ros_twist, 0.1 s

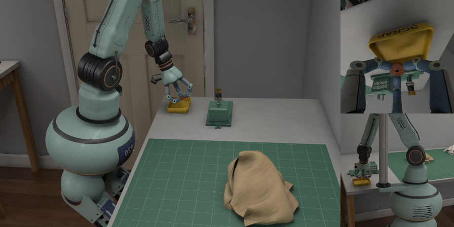R 159 318 829, 39 2 -92, 51 82 24, 28, tips 0 -21 132, 19 11 131, -19 11 131. Base. Camera 669 -1220 1549, -31 84 -44, 95 32 -5

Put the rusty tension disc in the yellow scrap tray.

twist: {linear: {x: -0.021, y: 0.046, z: -0.035}, angular: {x: -0.13, y: -0.14, z: 0.65}}
gripper: {position: 0.013}
thumb: {thumb_x: 0.000, thumb_y: 0.000, thumb_z: 0.000}
index: {index_x: 0.000, index_y: 0.000, index_z: 0.000}
middle: {middle_x: 0.000, middle_y: 0.000, middle_z: 0.000}
cmd_vel: {linear: {x: 0.000, y: 0.000}, angular: {z: 0.00}}
